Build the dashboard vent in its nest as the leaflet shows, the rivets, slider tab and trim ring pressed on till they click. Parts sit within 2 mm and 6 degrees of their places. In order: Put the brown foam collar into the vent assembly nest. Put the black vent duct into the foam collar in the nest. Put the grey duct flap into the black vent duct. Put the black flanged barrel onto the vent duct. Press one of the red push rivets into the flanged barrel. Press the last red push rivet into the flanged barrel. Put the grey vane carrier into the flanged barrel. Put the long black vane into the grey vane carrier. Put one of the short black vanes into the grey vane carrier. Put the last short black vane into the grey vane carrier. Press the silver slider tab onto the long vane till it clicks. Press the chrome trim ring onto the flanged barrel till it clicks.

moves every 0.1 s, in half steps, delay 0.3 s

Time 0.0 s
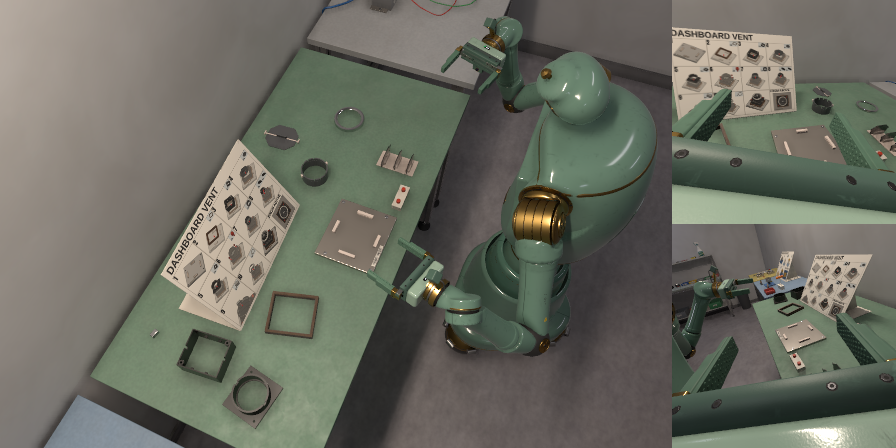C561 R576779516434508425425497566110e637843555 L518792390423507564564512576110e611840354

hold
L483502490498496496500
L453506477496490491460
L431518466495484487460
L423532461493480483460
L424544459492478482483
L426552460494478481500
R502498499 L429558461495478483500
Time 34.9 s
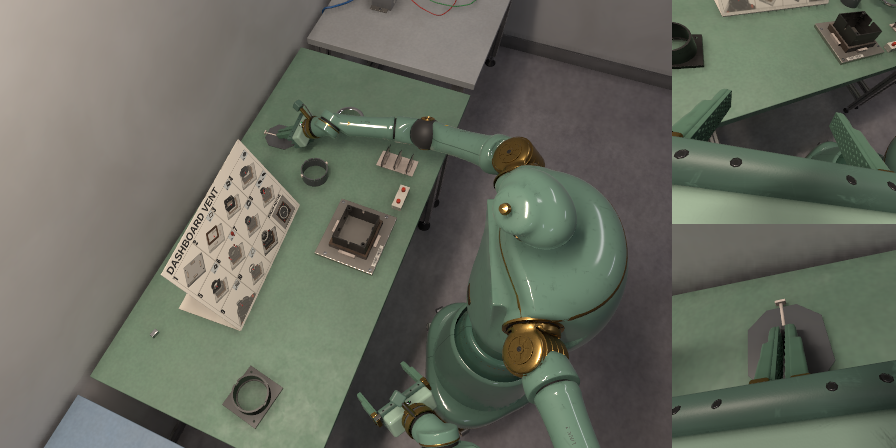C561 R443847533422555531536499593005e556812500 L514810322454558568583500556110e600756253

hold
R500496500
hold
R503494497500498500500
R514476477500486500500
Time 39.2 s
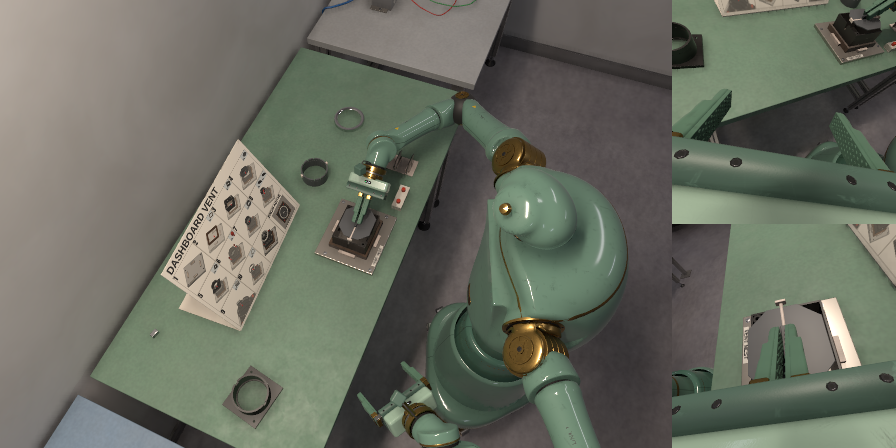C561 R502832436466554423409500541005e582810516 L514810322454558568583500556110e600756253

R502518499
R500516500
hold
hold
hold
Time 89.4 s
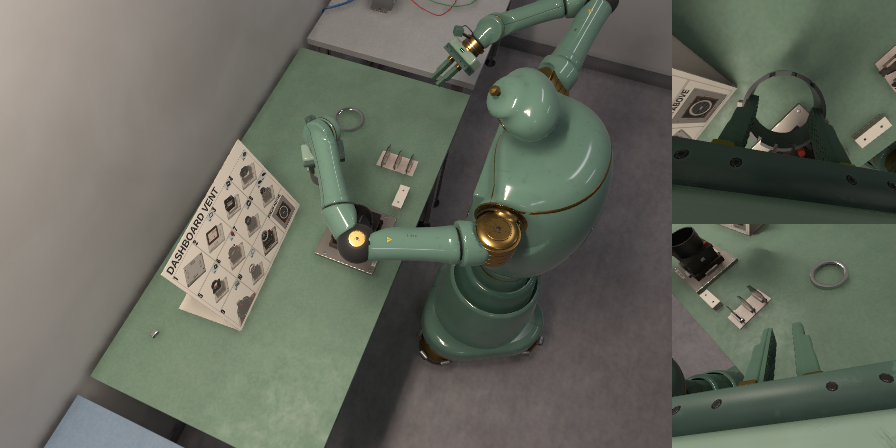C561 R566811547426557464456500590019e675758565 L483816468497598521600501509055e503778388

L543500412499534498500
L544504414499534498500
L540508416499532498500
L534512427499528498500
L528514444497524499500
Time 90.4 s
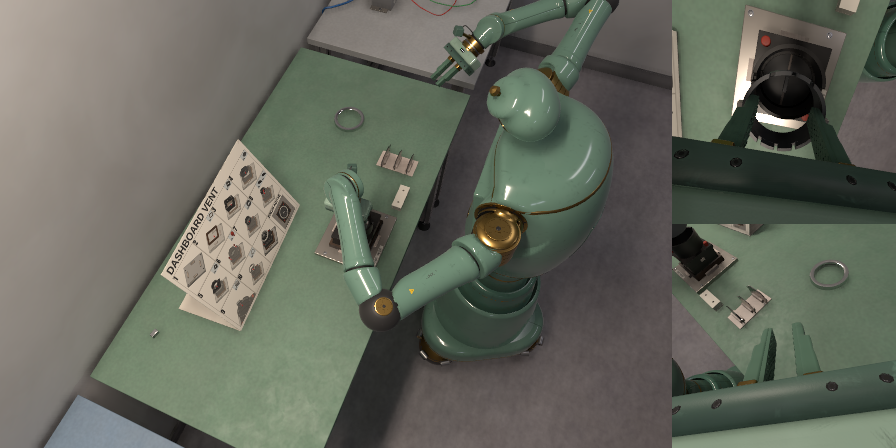C561 R566811547426557464456500590019e675758565 L500818432507598519592501460055e515779353

hold
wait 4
L507500517493500503500
L515502530486500508500
L514502527486500508500
L509502516492500506500
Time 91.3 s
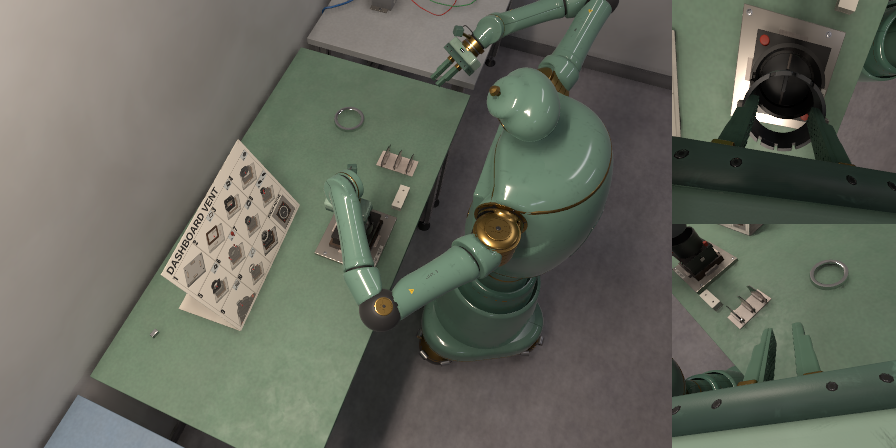C561 R566811547426557464456500590019e675758565 L500818433507598517592500461055e513779355

L505504507
L503508503
L502510506
L502510504502500499500
L502512499511500495500
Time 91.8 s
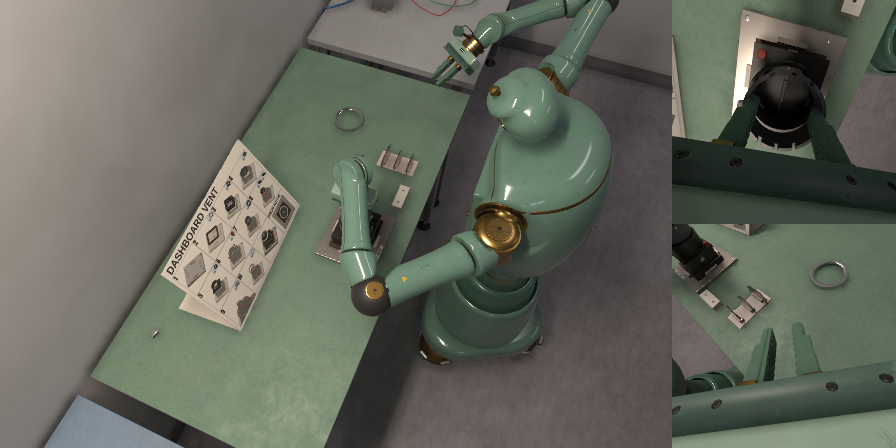C561 R566811547426557464456500590019e675758565 L503820437503599510592502461055e510778361

L499510494520500491500
L498506494515500494500
hold
L501498502
hold
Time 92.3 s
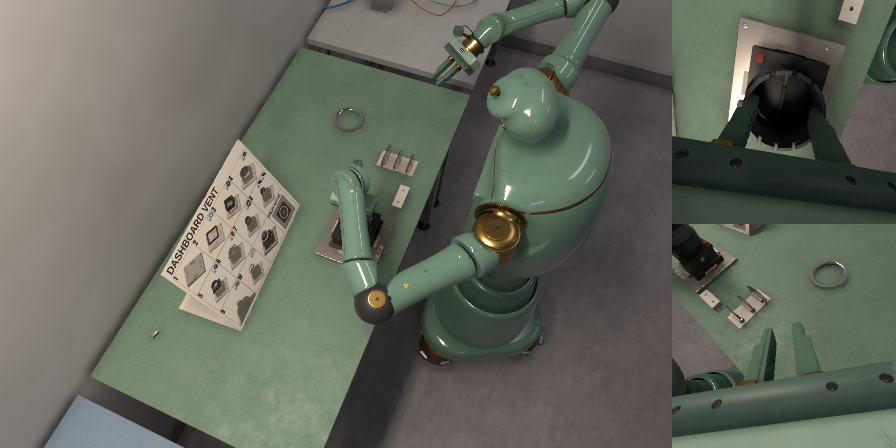C561 R566811547426557464456500590019e675758565 L503822437507598520592501461055e512782356

hold
hold
hold
L502500499
hold
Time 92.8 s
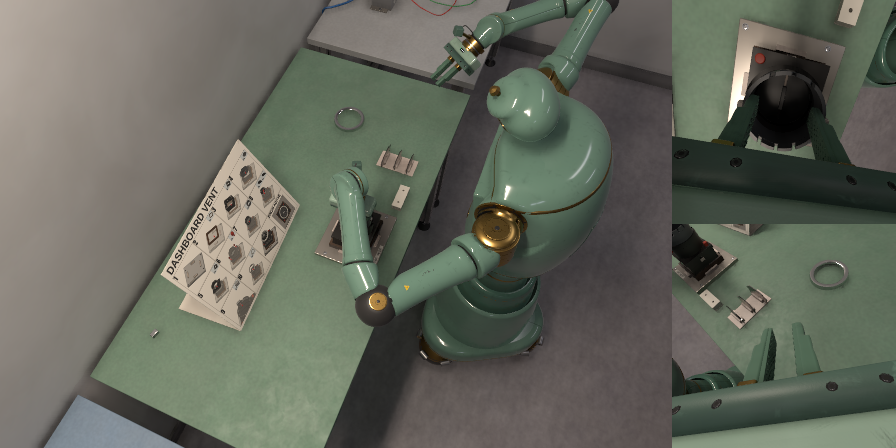C561 R566811547426557464456500590019e675758565 L503822437507598520592502461055e513782356

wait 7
L500512500
L500526500
L499534498502500499500
L499530498
L500518500
hold
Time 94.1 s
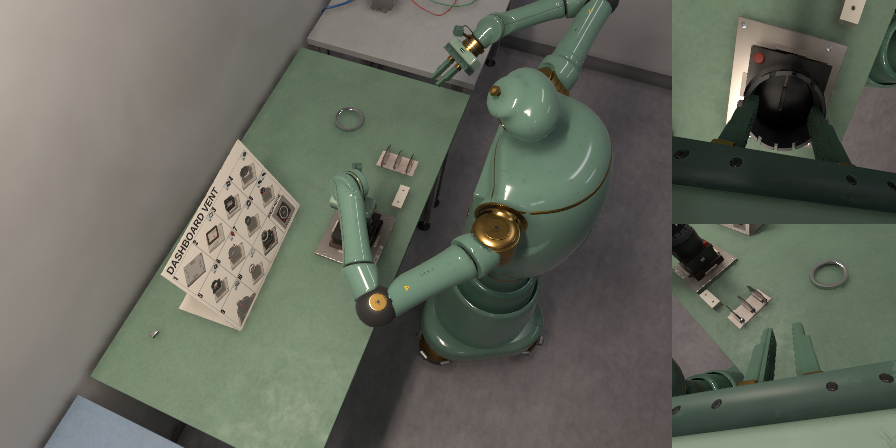C561 R566811547426557464456500590019e675758565 L502827437507598520592501461055e513784356

hold
hold
hold
hold
hold
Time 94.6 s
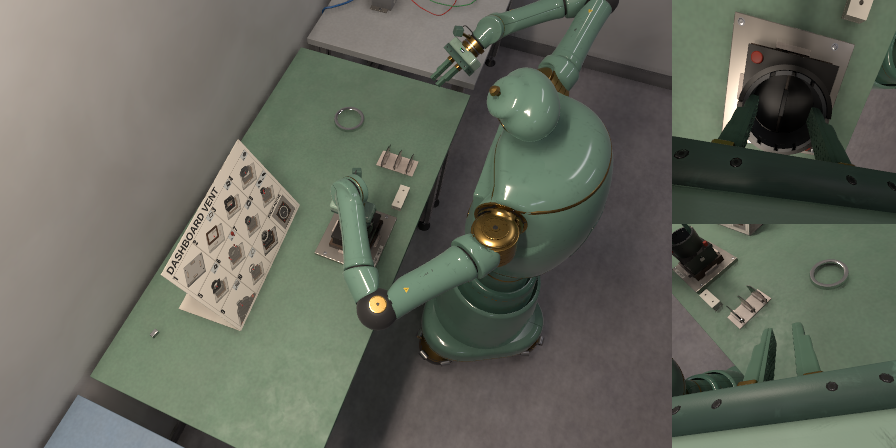C561 R565811547426557464456500590019e675758565 L502830437507598521592502461055e513785355

hold
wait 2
L499500498498500501490
L499500498498500501490
L502498499500500500495
hold
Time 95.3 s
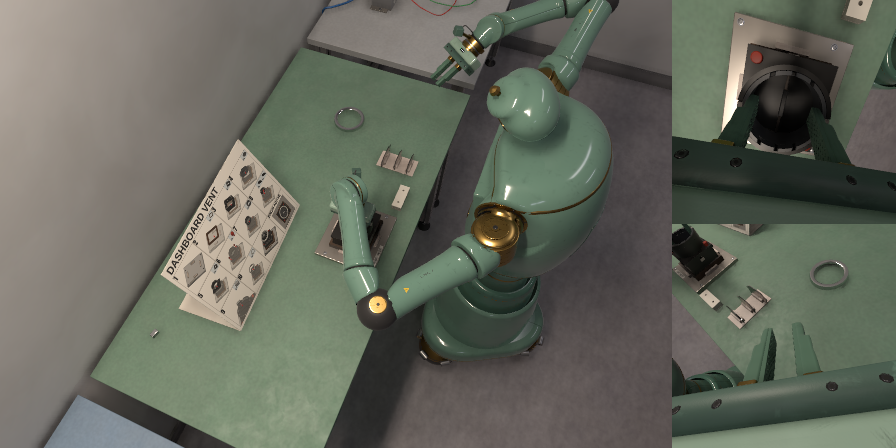C561 R566811547426557464456500590019e675758565 L502830437507598520592501461045e513785355

hold
L500500500
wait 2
R477502477500488500500 L500466500
R454506454500476500535 L500432500502498499500
R442516446500470500500 L500418500509490496500
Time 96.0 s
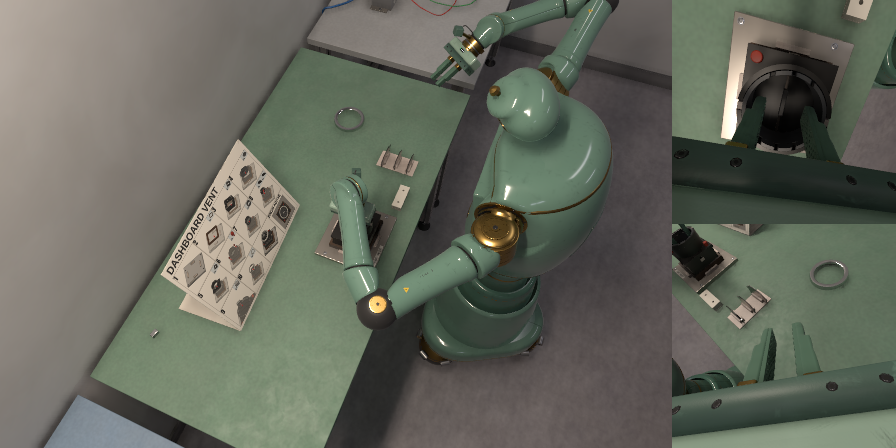C561 R565811547427557463455500589019e675758565 L503829437507598520592501461040e513785355

R440524441500468500500 L502412499518482492500
R440530441499468503500 L503410497523478492500
R440536445499468503500 L504410494525476492500
R442542446501468502500e396630501 L503412488525478493500
R443546444503468501500e394592491 L504418479525478493500
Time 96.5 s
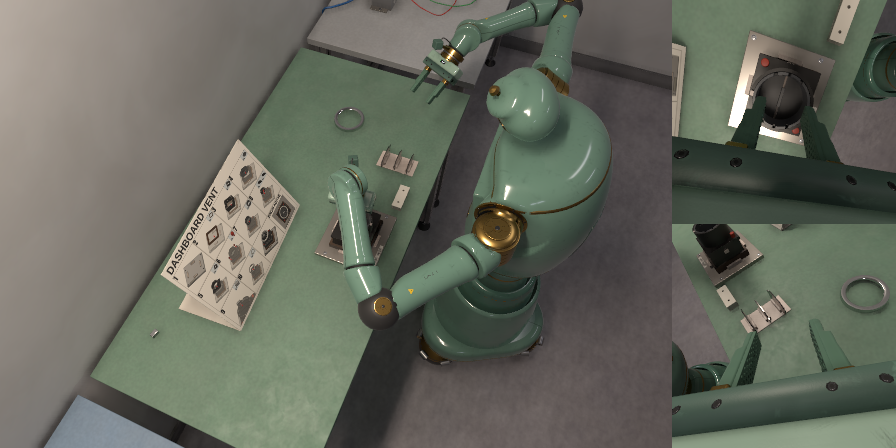C561 R548817531441557442430500572054e654784579 L503805437508593535597501474040e515779352

R448550444502466499500 L510434463526476495500
R452552449500468500500 L512456447524476496500
R460548458501474502500 L513482438525478498500
R471540469501480502500 L514504435526478500500
R487522484500488500500 L514532446526478500500
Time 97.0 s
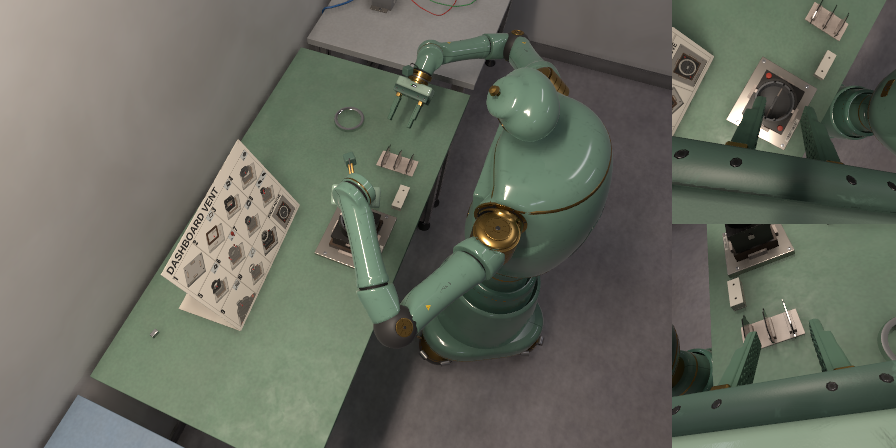C561 R535830518460557428413500549054e626811576 L504788428502583555600501494040e526777339

R498506496 L510554461526478500500
R501500502 L504568474525478502500
L502574484525478502500
L500568489521480504500
L498554494517484504500
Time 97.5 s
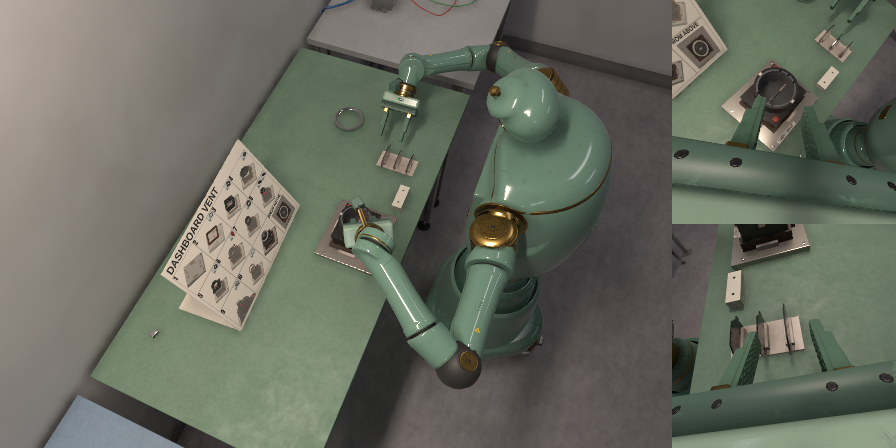C561 R531836514468557424408500540054e618814573 L507799416488567573599500516040e557774319

L499530498510492502500
hold
hold
hold
hold
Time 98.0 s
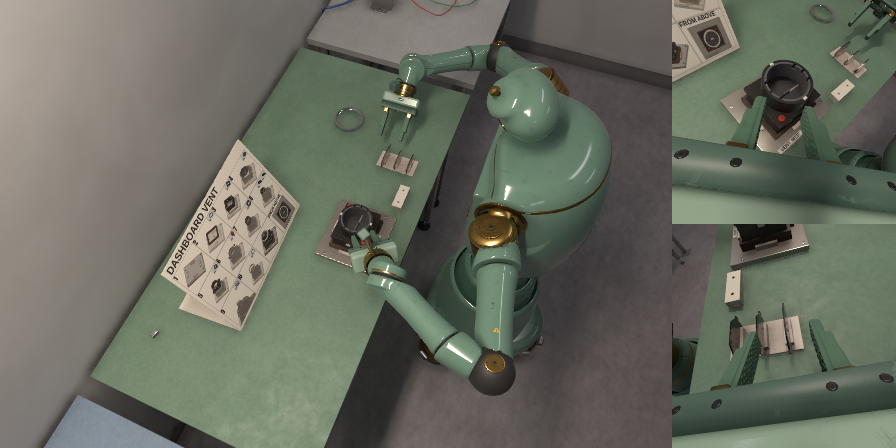C561 R531836514467557424408500540054e618814573 L506810414478557579596500527040e567772317

hold
L501500502
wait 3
R490506476500502500467
R482514453
R482516453502502499500
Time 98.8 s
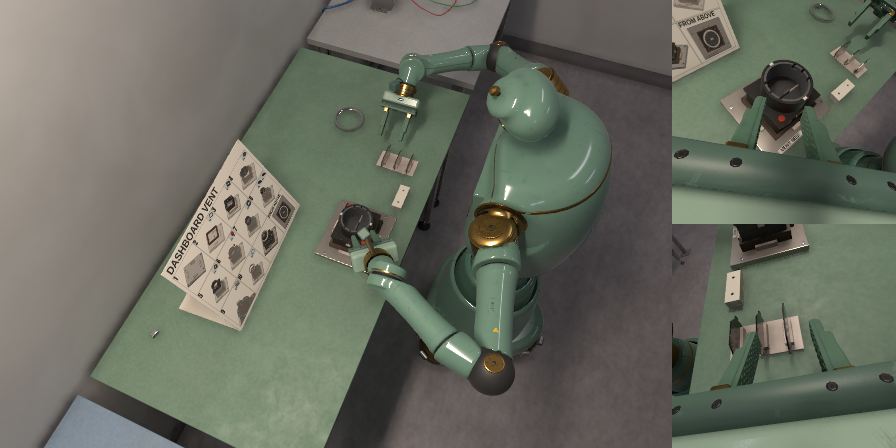C561 R531836514467557424408500540054e618814573 L506810414478557579596500527040e567772317

R488516466 L500500500
R495524483500502500500
R500530496
R500520500
R500506500
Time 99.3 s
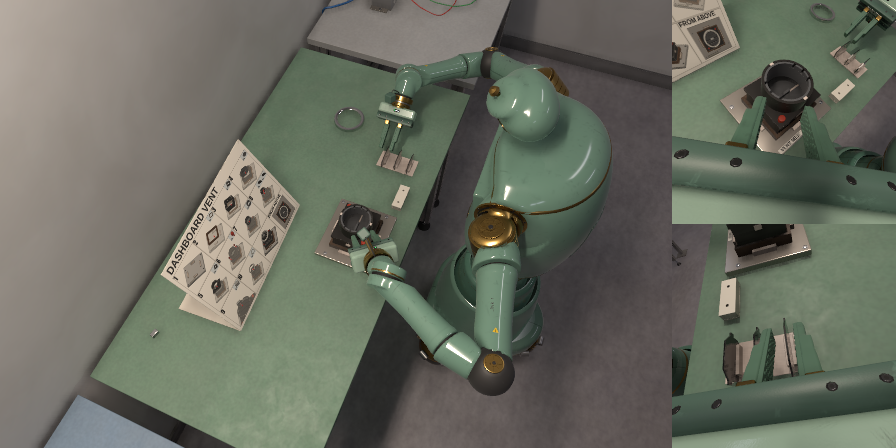C561 R527841505466558425409500541021e613819570 L506810414478557579596500527040e567772317

hold
R502500499500500500478
hold
hold
hold
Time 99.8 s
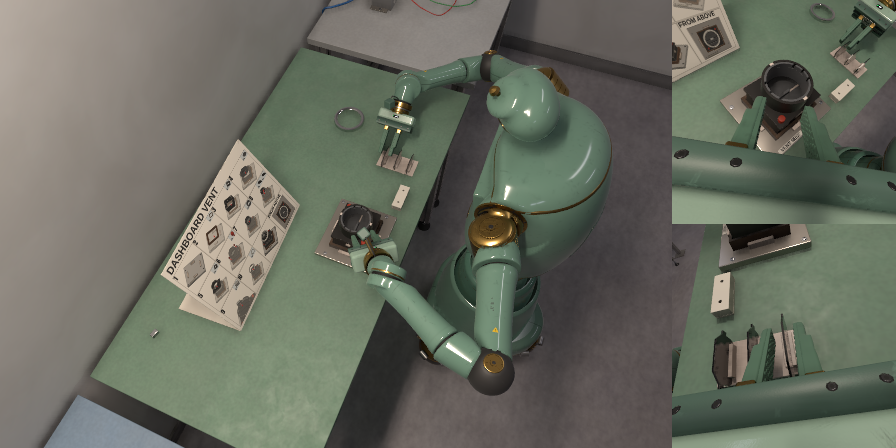C561 R527844505466557425409500542016e613820569 L506810414478557579596500527040e567772317

R501496502
R501484502
R500470500
R500456500
R502450499
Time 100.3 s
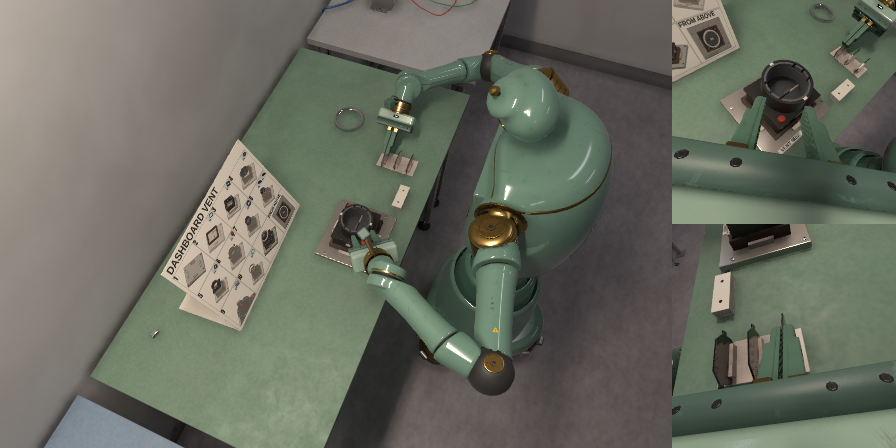C561 R527842505466557425409500542001e613819569 L506810414478557579596500527040e567772317

R502466499
hold
hold
hold
R496468486 L498494466500488500500
